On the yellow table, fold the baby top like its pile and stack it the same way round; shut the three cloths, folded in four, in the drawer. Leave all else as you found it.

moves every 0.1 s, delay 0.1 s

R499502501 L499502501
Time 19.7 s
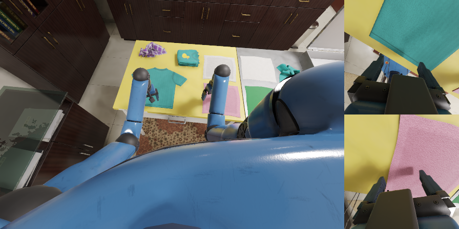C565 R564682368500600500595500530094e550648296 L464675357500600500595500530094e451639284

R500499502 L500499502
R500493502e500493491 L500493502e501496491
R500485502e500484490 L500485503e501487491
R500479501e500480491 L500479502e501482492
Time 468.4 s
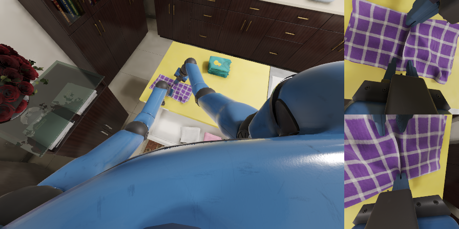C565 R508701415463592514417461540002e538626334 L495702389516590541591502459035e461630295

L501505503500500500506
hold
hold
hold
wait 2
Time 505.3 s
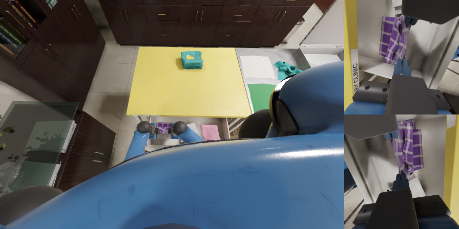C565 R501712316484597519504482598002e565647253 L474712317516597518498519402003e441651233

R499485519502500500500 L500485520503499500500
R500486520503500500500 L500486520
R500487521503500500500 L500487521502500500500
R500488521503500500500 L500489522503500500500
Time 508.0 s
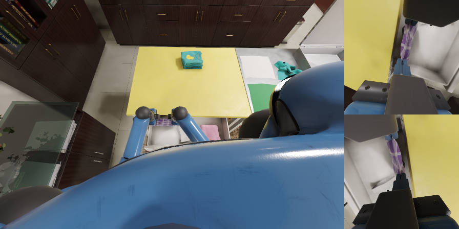C565 R501698334485595527504473596002e556650258 L474698335516595526500527404003e445651246

R501508487498500500500 L501508488498500500500
R500509487 L500509488498500500500
R500510487498500500500 L500510488498501500500
R500510488498500500500 L500511488498501500500
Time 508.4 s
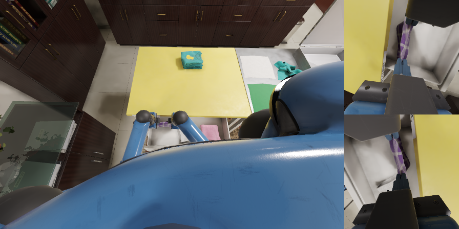C565 R501701328485596525504475597002e559649255 L474701329516596524499524403003e444651242

R500511488498500500500 L500512488498500500500
R500512489498499500500 L499512488498500500500
R499513489497499500500 L499513489498500500500
R499514489497500500500 L499513490497500500500
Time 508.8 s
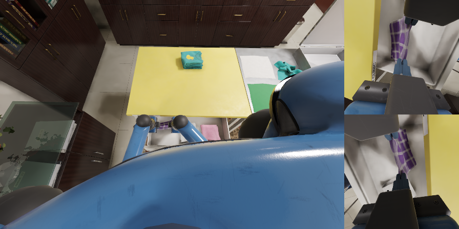C565 R501705323485596522504478598002e562648254 L474705323516596521499522402003e443651238

R500514489498500500500 L499514489
R500513490498500500500 L500513490498500501500
R500513490497500500500 L500513490497500501500
R500514490497500500500 L499514490497500500500
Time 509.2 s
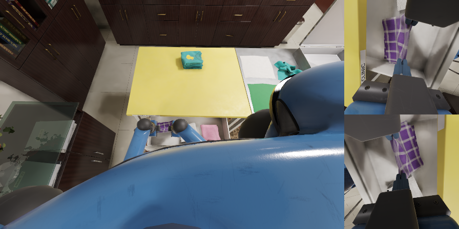C565 R501710317485597519504482598002e564647253 L474710318515597518499518402003e442651235

R499514491498500500500 L499515491497501500500
R499514491497500500500 L499514491497501500500
R500514491497499500500 L500514491498500500500
R500515491497499500500 L500515491498500500500
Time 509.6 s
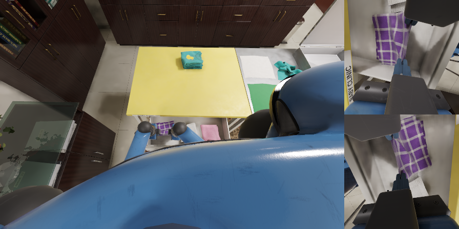C565 R501716313485598515504486599002e565647253 L474716314516598514498514401003e441651233

R500515491497500500500 L499515492497500500500
R500515492497500500500 L499515492497500500500
R500515493497500500500 L500515492497500500500
R500515493497500500500 L500515492497500500500
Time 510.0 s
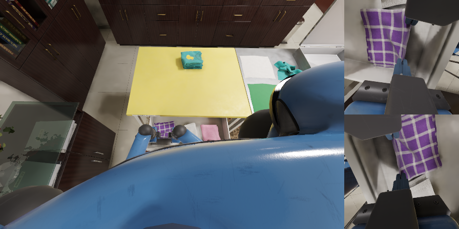C565 R501722309485598511503490599002e566647253 L474722310516598510498510401003e441651232

R499514493497500500500 L499515492497501500500
R499513493497499500500 L499514493497501500500
R500511495 L499512495498500500500
R500509497498500500500 L500509497498500500500
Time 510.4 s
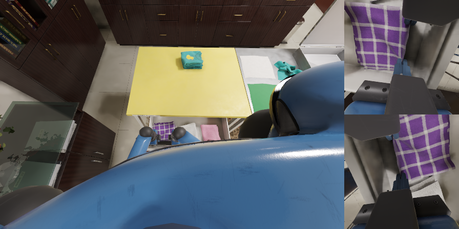C565 R501727305485599507502494600002e566647254 L474727306516599506497506400003e441651232

R500506499
hold
L499502501
hold
R500502501500500500507 L500502501500500500506
R500502503 L500503504
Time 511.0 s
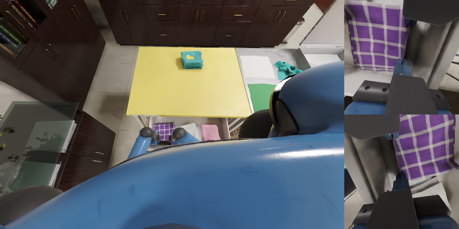C565 R501728304484599506503495600002e566647254 L474728305516599504497505400003e441651232

R500502506500500500517 L499503506500500500516
R500501506 L499502506
R500499505 L500500505
R501492501 L499492501
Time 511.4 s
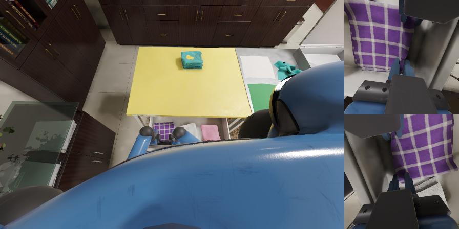C565 R501728306484599506503495600019e565647254 L474729307516599505497505400019e441651233

R502484497 L497484497501499500500
R503480497501501500500 L496480497
R503479500502501500500 L497479499502500500500
R503479503503500500500 L497480502503500500500
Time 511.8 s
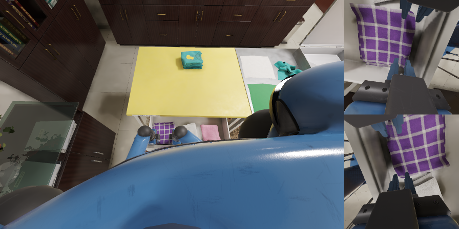C565 R502720305484598507504493600019e567646252 L473721306516599506498506400019e440651231

R504480504504500499500 L497480504503500500500
R505481506504500499500 L496480507504500500500
R506481508504500500500 L496481509504500500500
R507481509504501500500 L495482510504500500500
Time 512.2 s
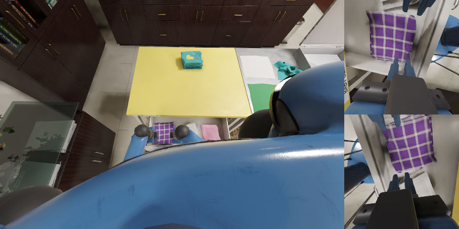C565 R504711306485598513504488599019e570645250 L471711307516598512498512401019e440650227

R506483510503501500500 L495483511503500500500
R505487510502500500500 L496487510502500500500
R503491509502500499500 L497491508502500500500
R502496506 L498497505
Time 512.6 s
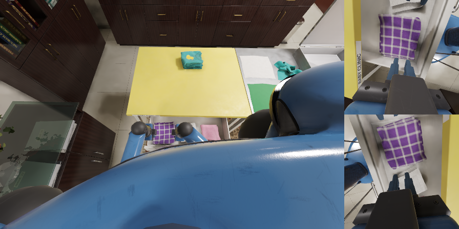C565 R507703310485597517504483598019e571644247 L470703311516597516498517401019e440650228

hold
R500502501500500500500
hold
hold
B496503495
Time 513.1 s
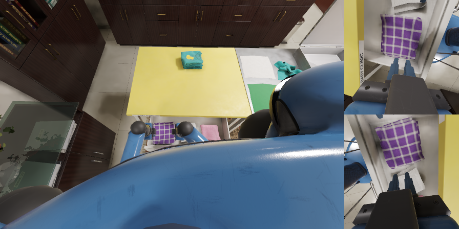C565 R507702311485597518504482598019e570644247 L469703312516597517498518402019e440651228

B490509487
L499501500 B484516478
B478522471
B473527464
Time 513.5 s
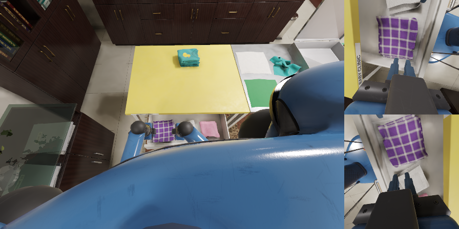C565 R506702310485597518504483598019e570644248 L469703311516597517498517402019e440650227

B470531459
B468533455
B467533454
B468533455
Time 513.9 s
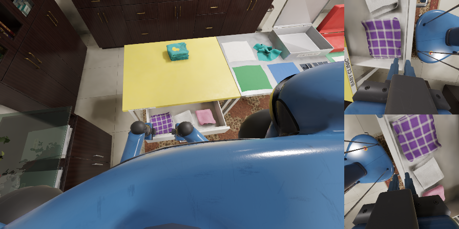C565 R507702311485597518504482598019e571644251 L469702312516597517498518402019e441651229

B470531458
B473527463
B478522469
B483517476
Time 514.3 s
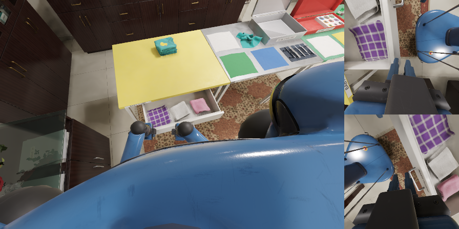C565 R507702311485597518504482598019e571644250 L469702312516597517498518402019e441651230

B489511484
B495505493
R501503503
hold
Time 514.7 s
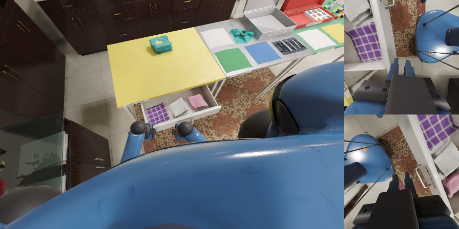C565 R507702311485597518504482598019e571644247 L469702312516597517498518402019e441651228

hold
hold
hold
R504502503503499500500 L499501500
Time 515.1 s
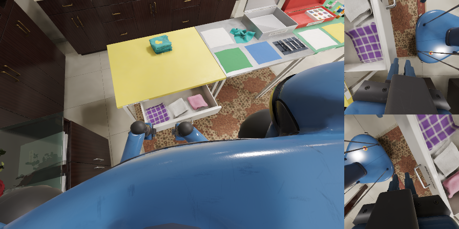C565 R507702311485597518504482598019e570644247 L469702312516597517498517402019e440651228

R510504506506497500505
R516506508509496501500
R519508510512495501509 L500502502
R520509512514494501500
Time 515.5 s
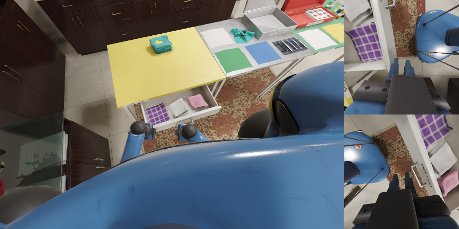C565 R512704313483595528500472596019e573642242 L469702312516597517498518402019e440651228

R519510512514493501506
R518511513515493500500
R517512514515494500500
R516514515515495499500
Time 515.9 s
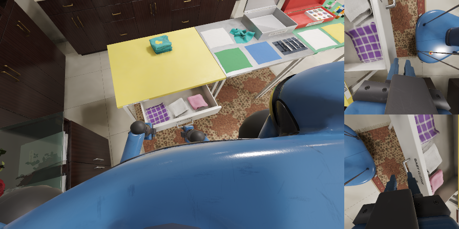C565 R520708318479586546491452587032e573637231 L469702312516597517498518402019e440651228

R515515516515495497500
R513515516515496496500
R511515515514497497500
R508513512510497498500
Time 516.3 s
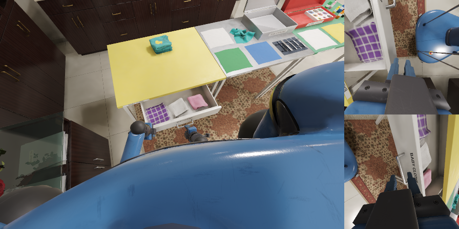C565 R525713324478575562483434573032e568635226 L469702312516597517498518402019e440651228

R506509509507498498500
R504506506504499499500
hold
hold
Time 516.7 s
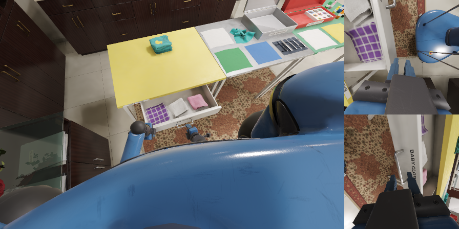C565 R528716327478569569479428566032e562636225 L469702312516597517498518402019e440651228

hold
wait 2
R500501501
hold
hold
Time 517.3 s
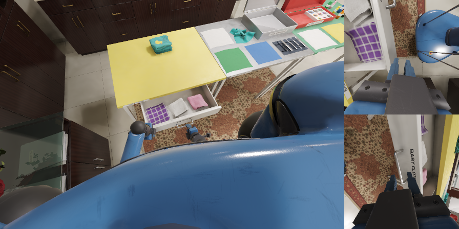C565 R528716327478570568479428566032e562636225 L469702312516597517498518402019e440651228

hold
R499506503501500500500
R498510506502500500500
R497514510502500500500
R496518513502500500500
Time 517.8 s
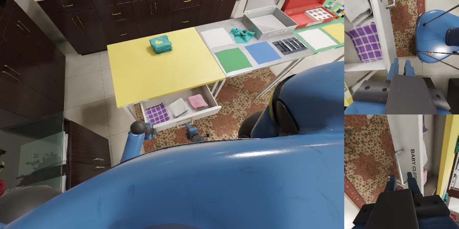C565 R527718328478568570479427565032e562637226 L469702312516597517498518402019e440651228

R495519515
R496517514
R497514512
R498510509
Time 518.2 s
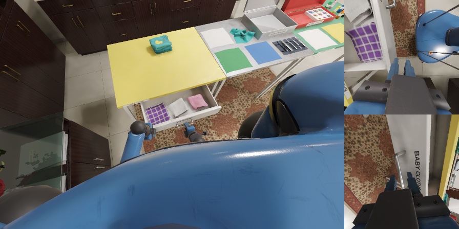C565 R525725333478567571479426564032e560641233 L469702312516597517498518402019e440651228

R499506505
hold
R500502501
hold
R500502501500500500468
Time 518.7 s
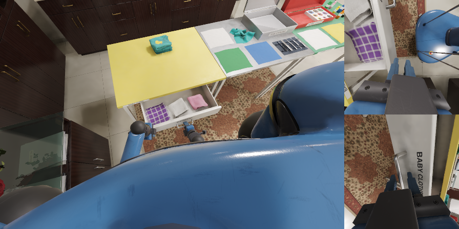C565 R525727336478567571479426564032e558643236 L469702312516597517498518402019e440651228

hold
hold
hold
hold
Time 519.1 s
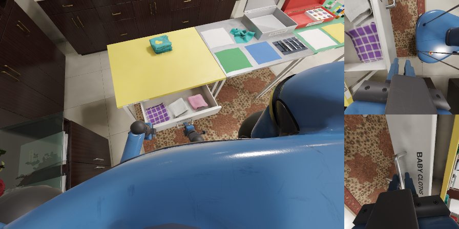C565 R525728336478567571479426564013e558643236 L469702312516597517498518402019e440651228

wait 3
R499500504
R498500508
R496500513
R494500520
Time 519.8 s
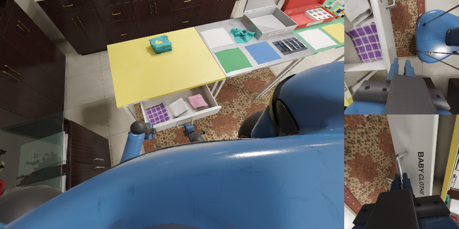C565 R525728336478568570479426564010e558643237 L469702312516597517498518402019e440651228

R493500526
R492500528
R492500527
R492500527
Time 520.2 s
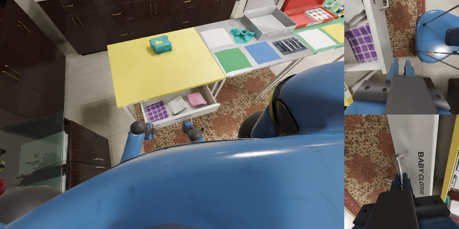C565 R523728342478568570479427565010e556645242 L469702312516597517498518402019e440651228

R492500527
R492500526
R492500527
R492499527
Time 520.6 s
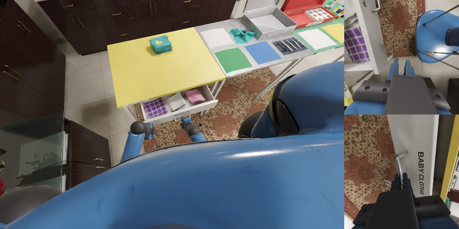C565 R520728350478568570479427565010e554648248 L469702312516597517498518402019e440651229

R492499527
R491499527502500501500
R491499528
R492499527
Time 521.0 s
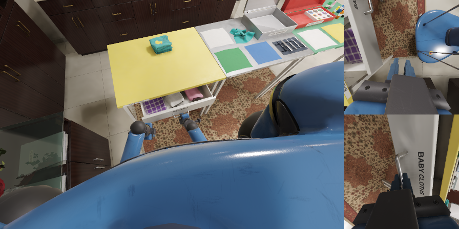C565 R518728358478568570479427565010e551649255 L469702312516597517498518402019e440651228

R492499527
R491499527
R491499528
R491499527
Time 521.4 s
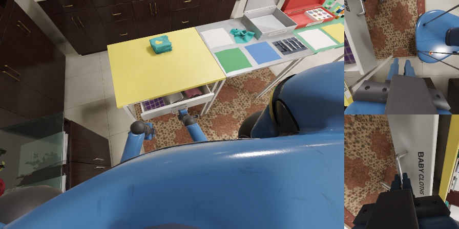C565 R515728366478568570479426564010e549651262 L469702312516597517498518402019e440651228

R492499527
R492499527
R491499527
R491499528
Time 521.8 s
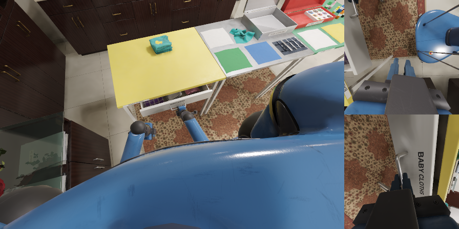C565 R513728374478568570479426564010e546651270 L469702312516597517498518402019e440651228

R491499527
R492499526
R493499524
R494499521
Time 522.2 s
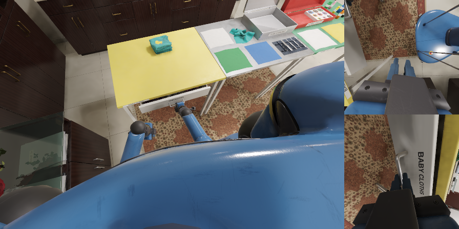C565 R510728382478568570479426564010e544651278 L469702312516597517498518402019e440651228

R495499516
hold
hold
hold
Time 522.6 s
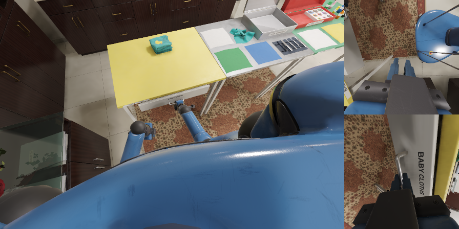C565 R509728385478568570479426564010e543651281 L469702312516597517498518402019e440651228

R497499510
R496499512
R496499514
R495499515
R495499516
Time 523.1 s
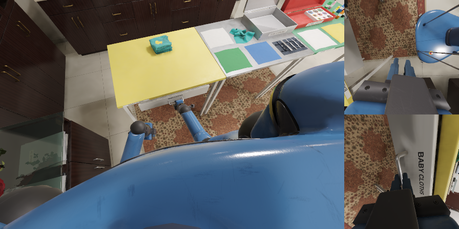C565 R509728386478568570479427564010e542651283 L469702312516597517498518402019e440651228

R495499515
R496499515
R496499515
R495499515
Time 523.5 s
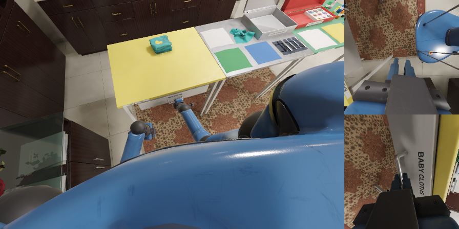C565 R508728389478568570479427565010e541650285 L469702312516597517498518402019e440651228

R496499514
R496499514
R496499514
R496499514
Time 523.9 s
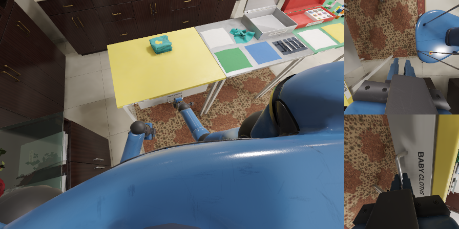C565 R507728391478568570479427565010e541650288 L469702312516597517498518402019e440651228

R496499514
R496499514
R495499515
R495499517
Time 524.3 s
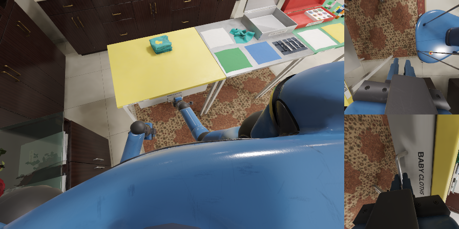C565 R507728392478568570479427565010e540650289 L469702312516597517498518402019e440651228

R495499518
R495499519
R499505504500500500500
R499505504500500500500
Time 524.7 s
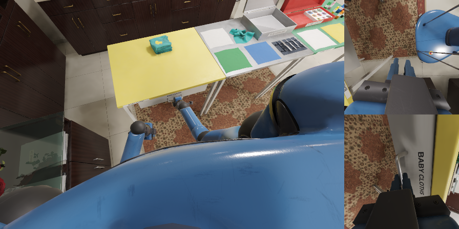C565 R507728393478568570479427565010e540649291 L469702313516597517498518402019e440651229

L499502503
hold
hold
hold
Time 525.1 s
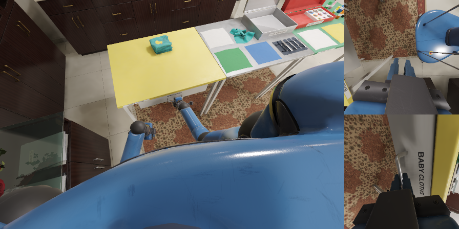C565 R507728392478568570479427565010e540650289 L469702312516597517498518402019e440651229

R499504503
hold
hold
hold
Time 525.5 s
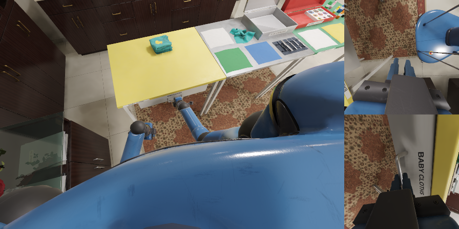C565 R507728392478568570479427565010e540650288 L469702312516597517498518402019e440651228

R499503502
hold
hold
hold
